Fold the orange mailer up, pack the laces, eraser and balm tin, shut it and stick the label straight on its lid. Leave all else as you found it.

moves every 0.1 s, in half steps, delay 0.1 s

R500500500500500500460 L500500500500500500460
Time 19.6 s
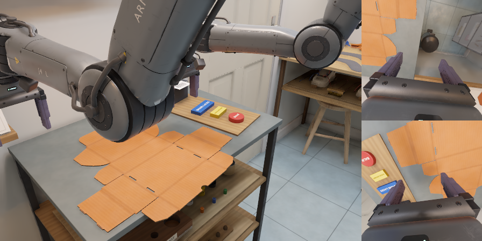C529 R498601462500600500429500429094e575544414 L409587389500600500430500429094e481539335

R522504490504500507460 L518506503504500502460
R556508472512500516460 L549516508506500506460
R583516456504500511500 L577526513507500508500
R583518456486500499500 L585528515510502508500
R554510473483500494460 L583526519508502507460
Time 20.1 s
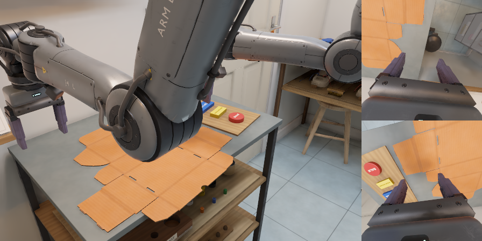C529 R511603455493600502429496429073e588549405 L422591392495600505430500429074e490544331

R522504490 L585528518505500501473
R505502497 L587528519503500498500
R500500500499498498500 L587528519500502496500
L587528519497502490500
L587528519496500489500
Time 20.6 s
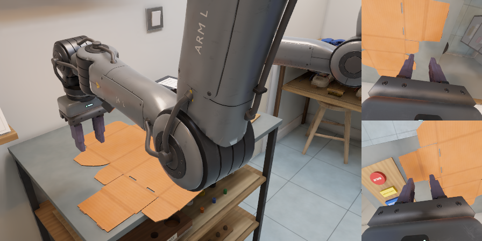C529 R516604453496600496430494429040e590549400 L446598397496600508429503430040e505548323

L581526515496500489500
L570522512496500489500
L544514509
L518506503499500498500
L502500499
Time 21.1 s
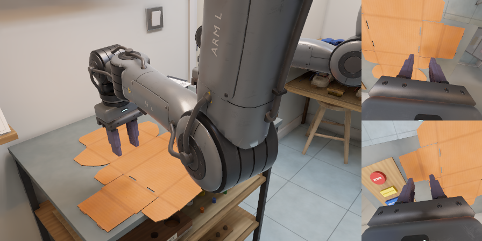C529 R516604453496600496430494429040e590549400 L464604400504600505429506429040e511549322

hold
hold
hold
B502500501
L500500500 B511500506
B526501515
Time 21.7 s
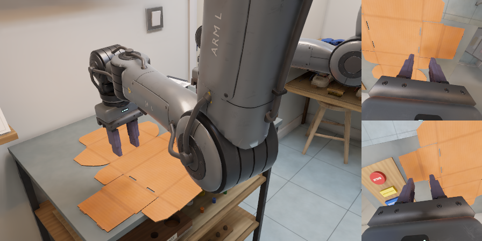C529 R516604453496600496430494429040e590549400 L463604400504600505430506429040e511549323

L493498504500500500500 B538502522
L493496504 B541502524
B535501520
B521500512
hold
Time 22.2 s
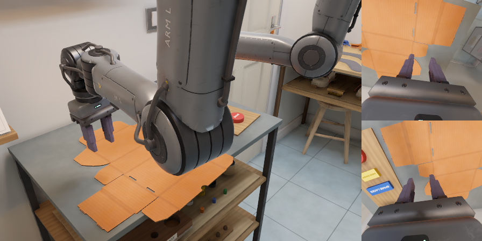C529 R494604461496600496435494424040e572549414 L445603405504600505435506424040e499549331

hold
hold
hold
hold
hold
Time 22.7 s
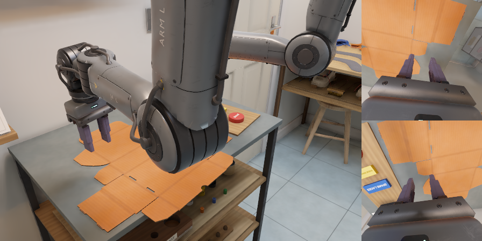C529 R493604462496600496436494424040e571549415 L445604405504600505435506424040e499549332

R498534501 L498534501
R496570502 L497570504
R499588503 L497588504
R497590504 L495590504
R496578502 L496578502
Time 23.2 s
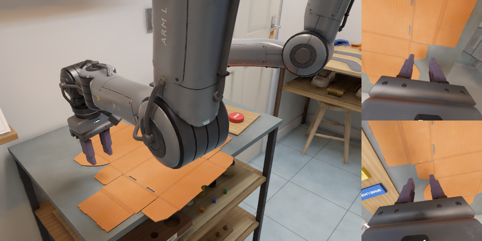C529 R492617462496600495436494424040e570549416 L444617405504600504435506424040e499549334

R498560501501502502500 L500560500
R500540500 L500540500
R499522498 L501524502
R492510493500500500500 L506512508
R488504488 L511504513
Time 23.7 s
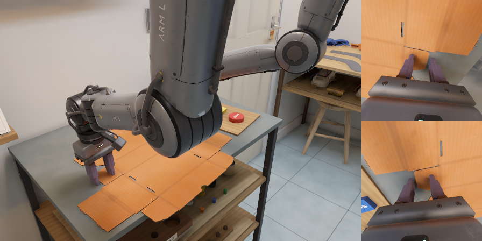C529 R492632462496600496435494424040e566548418 L444632406504600505435506424040e497548338

R481504493 L502504517
R475502503 L488504517
R461502512 L472504525
R446502522 L455504535
R448504521 L457504534
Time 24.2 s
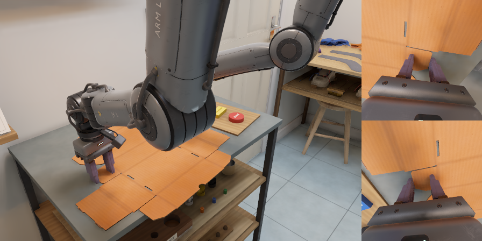C529 R488632463497600496435495424042e562547421 L442632409504600504436506424041e494546342

R454502520 L463504529
R462502514 L469504524
R470502512 L475504517
R487498511 L480500505
R505490511500500500540 L486492489500502500540
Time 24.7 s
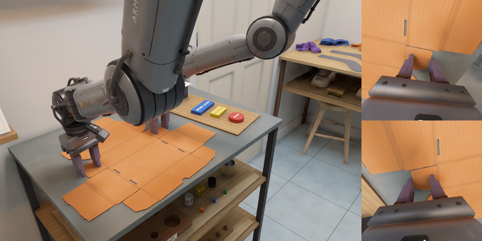C529 R477632469496600496435494424041e551542428 L431632416504600504435506424041e484542351

R527472509500500500540 L491474473500500500540
R539460508500500500540 L500458462500500500540
R557464499500500500540 L513464445500500500540
R571474490502500499540 L522474430498500501540
R583484484501500497532 L528484420498500501540
